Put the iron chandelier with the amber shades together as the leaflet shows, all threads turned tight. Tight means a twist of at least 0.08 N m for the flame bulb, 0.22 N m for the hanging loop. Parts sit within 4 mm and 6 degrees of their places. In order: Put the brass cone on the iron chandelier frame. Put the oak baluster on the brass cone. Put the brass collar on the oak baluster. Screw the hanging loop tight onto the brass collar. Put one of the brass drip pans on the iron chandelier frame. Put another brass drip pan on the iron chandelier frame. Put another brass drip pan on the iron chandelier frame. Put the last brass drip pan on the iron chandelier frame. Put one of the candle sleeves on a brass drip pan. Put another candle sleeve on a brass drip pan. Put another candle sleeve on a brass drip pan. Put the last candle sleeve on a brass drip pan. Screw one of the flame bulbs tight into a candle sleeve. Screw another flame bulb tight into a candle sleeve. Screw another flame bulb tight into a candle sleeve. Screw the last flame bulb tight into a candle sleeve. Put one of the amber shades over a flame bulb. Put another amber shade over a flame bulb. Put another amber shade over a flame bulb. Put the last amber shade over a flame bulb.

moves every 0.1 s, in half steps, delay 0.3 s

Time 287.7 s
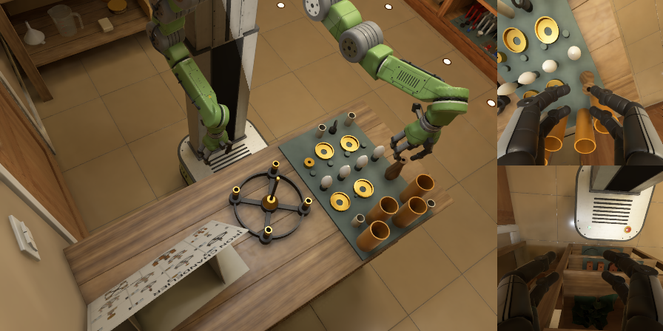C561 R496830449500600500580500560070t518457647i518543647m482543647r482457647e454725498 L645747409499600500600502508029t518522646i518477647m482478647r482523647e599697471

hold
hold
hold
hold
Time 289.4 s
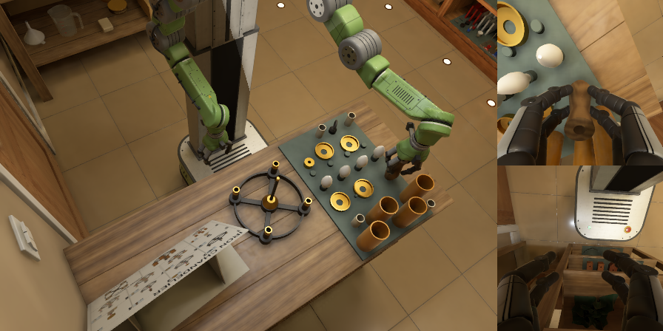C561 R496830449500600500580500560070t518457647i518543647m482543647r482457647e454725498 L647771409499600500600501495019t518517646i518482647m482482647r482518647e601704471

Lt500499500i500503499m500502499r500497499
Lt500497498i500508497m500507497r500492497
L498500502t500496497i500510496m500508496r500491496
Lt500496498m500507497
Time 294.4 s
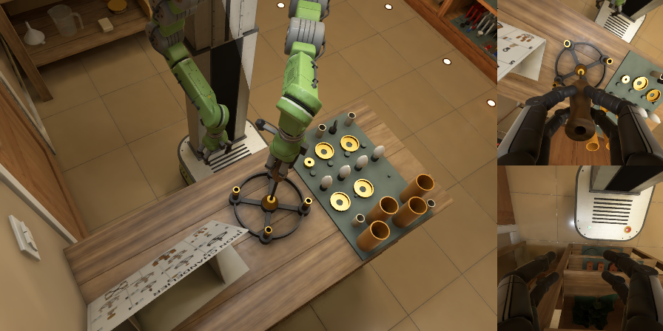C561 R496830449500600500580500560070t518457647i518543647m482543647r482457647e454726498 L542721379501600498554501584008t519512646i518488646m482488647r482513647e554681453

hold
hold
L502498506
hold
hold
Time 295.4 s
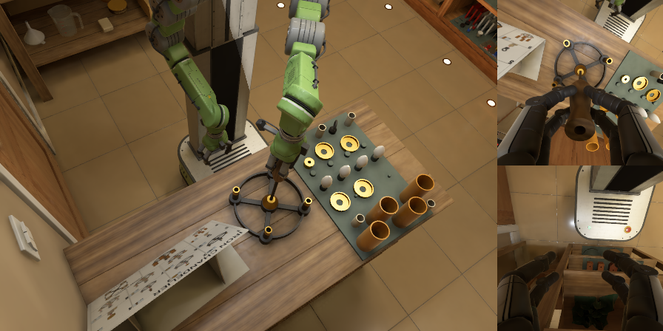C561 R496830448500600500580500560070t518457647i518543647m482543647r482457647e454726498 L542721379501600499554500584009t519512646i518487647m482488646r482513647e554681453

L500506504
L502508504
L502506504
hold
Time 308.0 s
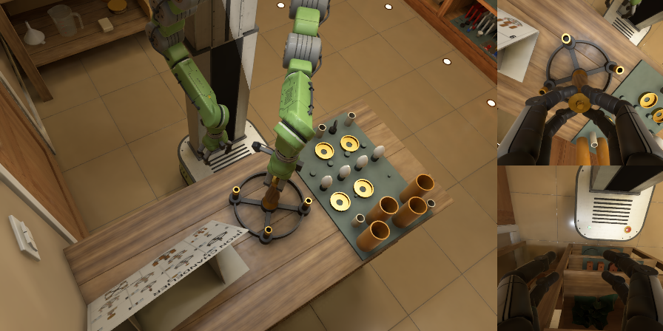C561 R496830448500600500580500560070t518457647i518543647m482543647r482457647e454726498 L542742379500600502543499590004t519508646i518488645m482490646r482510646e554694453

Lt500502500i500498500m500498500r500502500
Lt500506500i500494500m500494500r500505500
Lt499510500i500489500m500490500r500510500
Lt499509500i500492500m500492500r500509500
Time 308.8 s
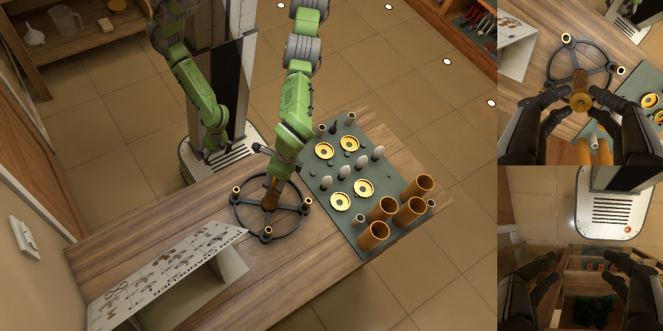C561 R496830448500600500580500560070t518457647i518543647m482543647r482457647e454726498 L542743379500600501543499590025t519520647i518479646m482480647r482520646e554694453

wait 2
L502476504
L504456508t500497500i500503500m500503500r500498500
L519450524498510500500i500504499m500504499
L533456543500520500500t500491497i500514495m500514495r500488496
L541472553500528500500t500499500i500502500m500502500r500497500
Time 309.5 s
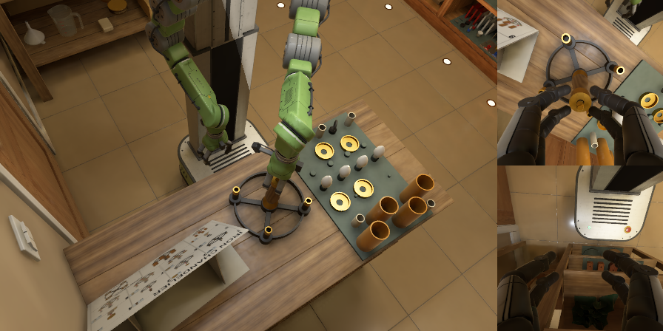C561 R496830448500600500580500560070t518457647i518543647m482543647r482457647e454726498 L542742379499600501543499590027t518522647i518478647m482478647r482522646e554694453

Re498500500 L543488555500534500500t500495498i500507498m500507498r500493498e521496547
Re500500502 L543500555502538500500t500503501i500495502m500495502r500503502e521490551
Re502502500 L543504553502538500500t500502501e521492549
L543508553502536500500m500495502
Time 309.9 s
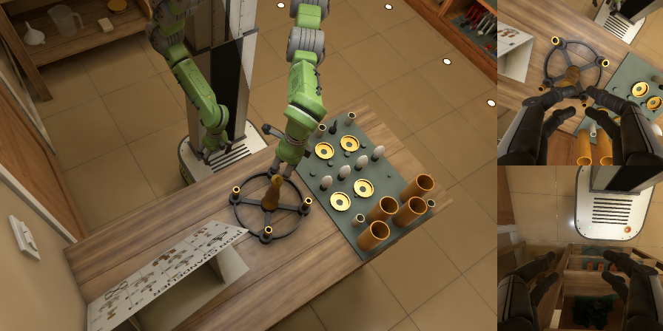C561 R496830448500600500580500560070t518457647i518543647m482543647r482457647e454726498 L548733386499600500554501584012t518515645i518487644m482487644r482515644e558693460

L543512555502536500500r500502501
L543514555502538498500
L543516555502538498500
L543518555502536500500
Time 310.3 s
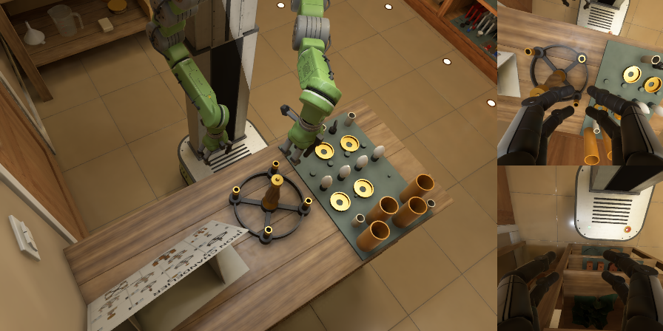C561 R496830448500600500580500560070t518457647i518543647m482543647r482457647e454726498 L557733397499600500575501566018t518518646i518483646m482483646r482517646e562693471

L543518555502536500500
Re502500500 L543520553500536500500e511520548
L543520553500538500500e511526548
Re502496498 L543522553502538498500e509528544
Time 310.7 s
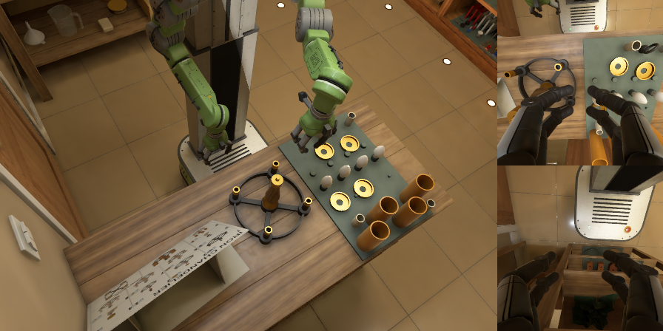C561 R496830449500600500580500560070t518457647i518543647m482543647r482457647e454726498 L566736408499600500590501543019t518518646i518483646m482482647r482518647e565695483

L543522553502536498500e507524542
L541522553502536500500e505520544
L541524553500536500500e503516546
Re498500500 L541524553500536498500e501520544
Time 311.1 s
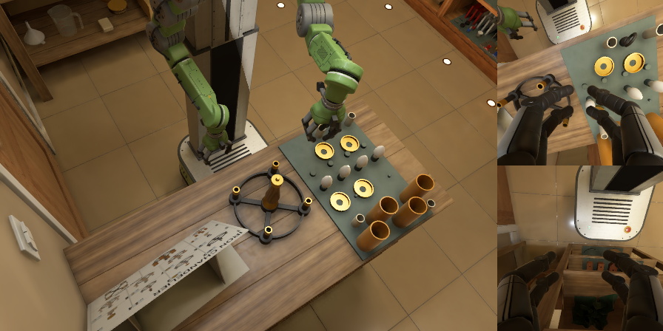C561 R496830449500600500580500560070t518457647i518543647m482543647r482457647e454726498 L574740418499600500598502520019t518518646i518483646m482482647r482518647e568700493

L541524553502536498500e499518540
L543528553502536500500
L543530551500536500500
L541532551500536498500
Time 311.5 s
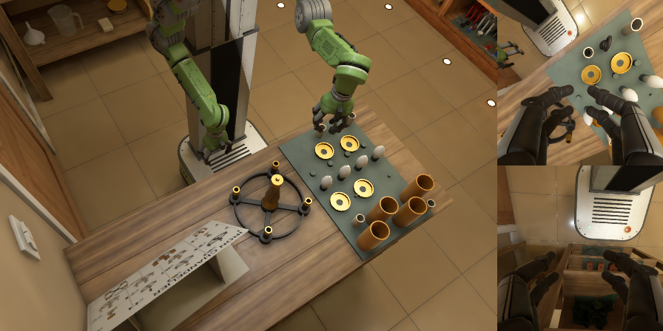C561 R496830449500600500580500560070t518457647i518543647m482543647r482457647e454726498 L584746431499600500599501490019t518518646i518483646m482482647r482518647e568705503

L541536553500536498500
L541544551500536500500
L537550547500532500500
L527550535502520498500
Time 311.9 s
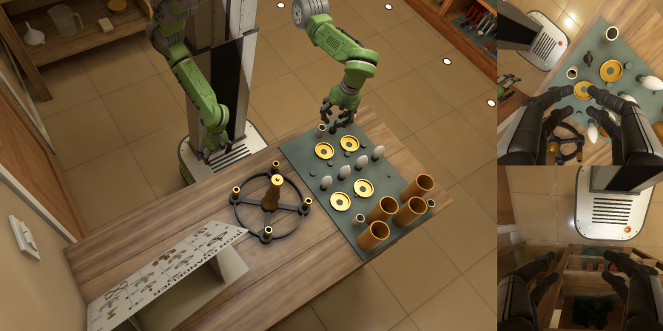C561 R496830449500600500580500560070t518457647i518543647m482543647r482457647e454726498 L593752442499600500593501463019t518518646i518483646m482482647r482518647e567707512

L517544520
L506526508
hold
hold
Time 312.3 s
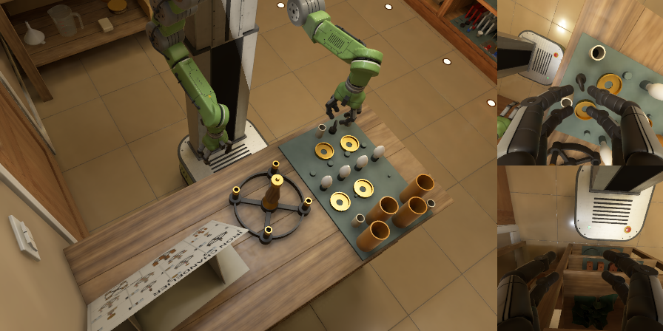C561 R496830449500600500580500560070t518457647i518543647m482543647r482457647e454726498 L601761451499600500583501445019t518518646i518482646m482482647r482518647e565710518

hold
hold
L500522502498500500500
L500544502498498500500
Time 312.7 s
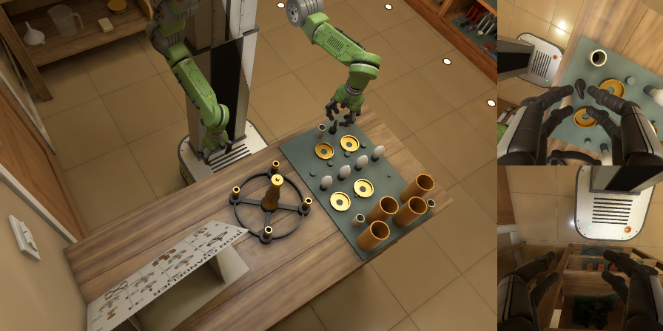C561 R496830449500600500580500560070t518457647i518543647m482543647r482457647e454726498 L602766453499600501583501444019t518518646i518482646m482482647r482518647e565712519

L500552500
L500546500t500497500i500502500m500503500r500497500
L500530500t500495500i500504500m500505500r500495500
L500512500m500505500r500495500
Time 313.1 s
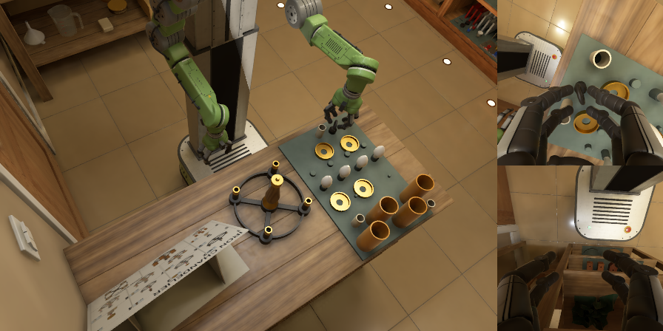C561 R496830449500600499580500560070t518457647i518543647m482543647r482457647e454726498 L602772453500600500583500444019t518518646i518482646m482482647r482518647e564714520

Lt500495500i500504500m500505500r500495500
Lt500495500i500505500m500505500r500494500
Lt500495500m500505500r500494500
Lt500495500i500505500m500505500r500494500
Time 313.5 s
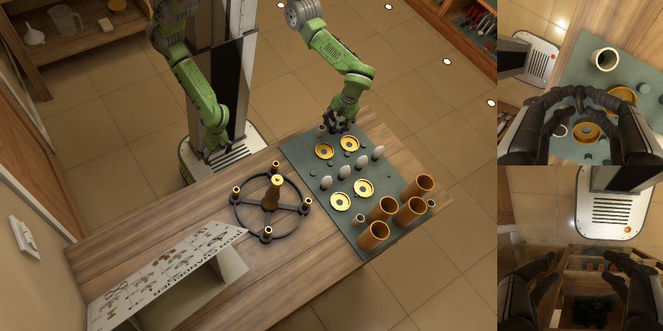C561 R496830449500600500580500560070t518457647i518543647m482543647r482457647e454726498 L602777453499600500583500444012t518513646i518485646m482486647r482514647e564716520

Lt500499500i500501500m500502499r500497499
Lt500495497i500509496m500509495r500490495
Lt500490494i500516492m500517491r500483491
Lt500487493i500520490m500521489r500479489
hold
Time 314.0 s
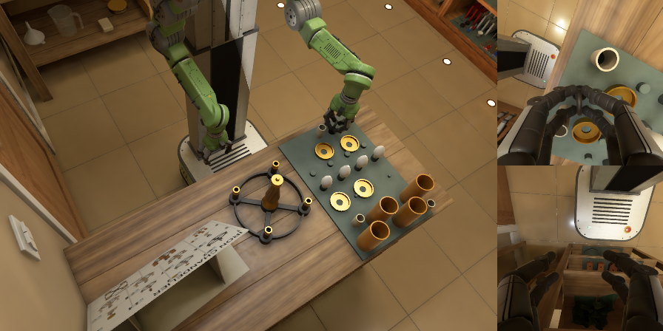C561 R496830449500600499580500560070t518457647i518543647m482543647r482457647e454726498 L602777453500600500583500444004t518509647i518488647m482489648r482510648e564716520

Lm500520490
Lt500491496i500515493m500517492r500483492
Lt500493497i500512495m500514494r500486494
hold
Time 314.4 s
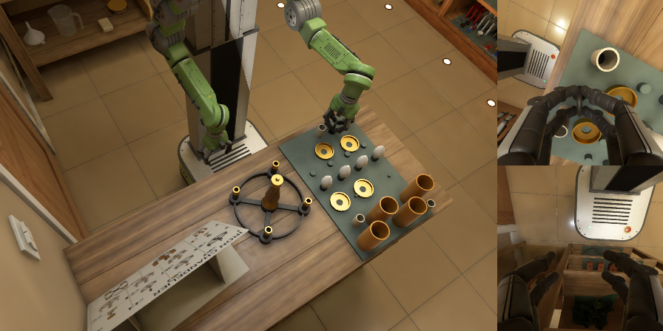C561 R496830449500600500580500560070t518457647i518543647m482543647r482457647e454726498 L602777453500600500583500444001t518507646i518490646m482490646r482509646e564716520

hold
L498476496
L498452488500498500500
L495434474500488500500t500491496i500513494m500515493r500485493
L491428460500476500500t500490495i500515493m500517492r500483491
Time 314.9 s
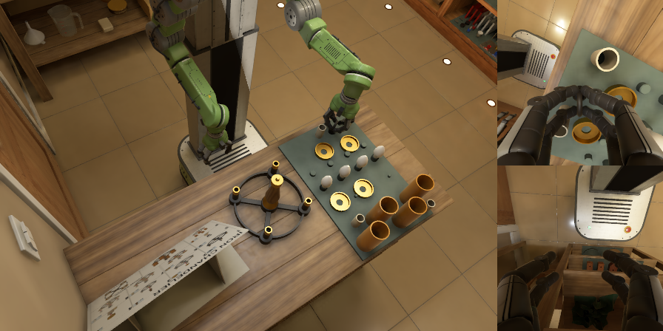C561 R496830449500600500580500560070t518457647i518543647m482543647r482457647e454726498 L602777453500600500583500444001t518508646i518490646m482490646r482509647e564716520

L489432452500468500500t500489494i500517492m500519491r500481490
L485442448500464500500t500488494i500518491m500520490r500480490
L481450450500464500500
L479456453500464500500t500489495
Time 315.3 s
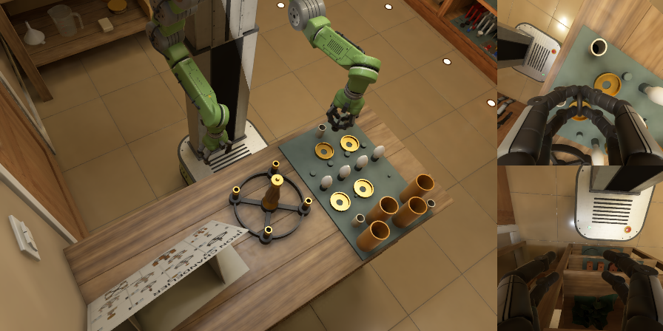C561 R496830449500600499580500560070t518457647i518543647m482543647r482457647e454726498 L601765448500600499588500452001t518508646i518490646m482490646r482509647e566713516

L477462455500462502500
L473466457500462502500
L471468459500462500500
L469470459500462500500
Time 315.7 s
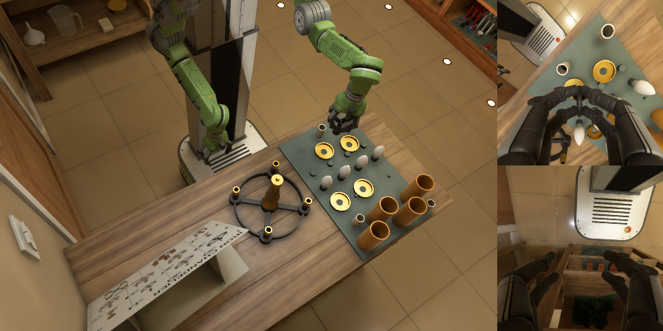C561 R496830449500600500580500560070t518457647i518543647m482543647r482457647e454726498 L597753436501600500598499481001t518507646i518490646m482490646r482509646e570709507

L469472459498464502500e499482464
Re502498498 L467474461498464502500e497476468
L465474463500462500500e495480466
L465474463500462500500e495482464
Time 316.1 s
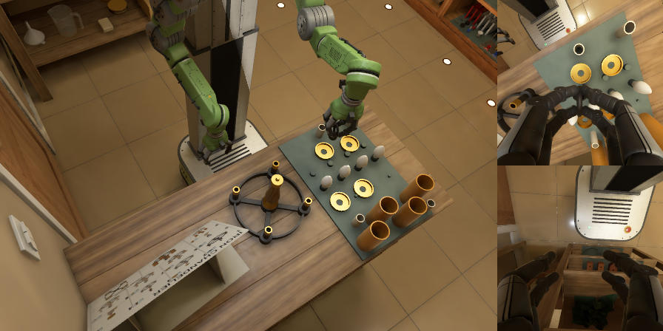C561 R496830449500600500580500560070t518457647i518543647m482543647r482457647e454726498 L590746426500600500600500510001t519507646i518490646m482490646r482509646e571707498

Re500500500 L465472463498462500500e493478468
L463474465498462500500e493482466
L465474465498464500500e491480464
Re502498498 L465472465500464500500e491476466
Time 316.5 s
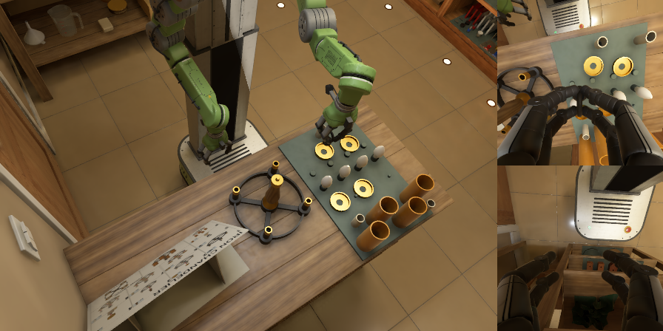C561 R496830449500600500580500560070t518457647i518543647m482543647r482457647e454725498 L583741417500600500593500537001t519507646i518490646m482490646r482509646e570702490

Re502500500 L465472465498462500500e491472466
Re500504502 L465474465498462500500e489472468
Re500504502 L465472465498462502500e489468466
L463472465498464502500e489470464
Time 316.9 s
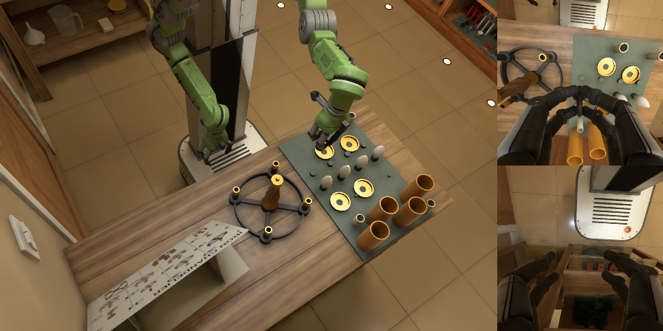C561 R496830449500600500580500560070t518457647i518543647m482543647r482457647e454725498 L575735409501600501579499561001t519507646i518490646m482490646r482509646e568697483

L465472465498464500500e487472462
Re502500498 L463472465498462500500e485470464
L463472465498462500500e485474462
L465472465498462500500e485476460
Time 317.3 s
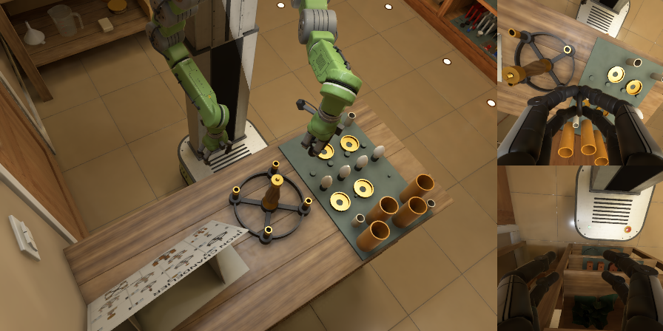C561 R496830448500600500580500560070t518457647i518543647m482543647r482457647e454726498 L569731402500600500561500579001t519507646i518490646m482490646r482509646e566691475

L465472465498462500500e485472462
L465472465498462502500e485476460
L465476467498464502500e485482462
L465482467498464500500
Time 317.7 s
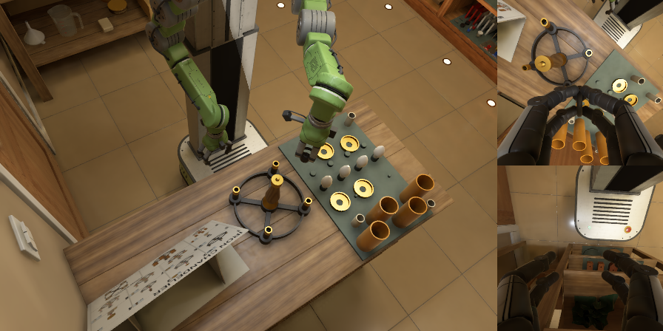C561 R496830448500600500580500560070t518457647i518543647m482543647r482457647e454726498 L560724392501600501533499594001t519507646i518490646m482490646r482509646e563684467

L465494465498464500500
L467508467498468500500
L477526479498480500500
L488538488
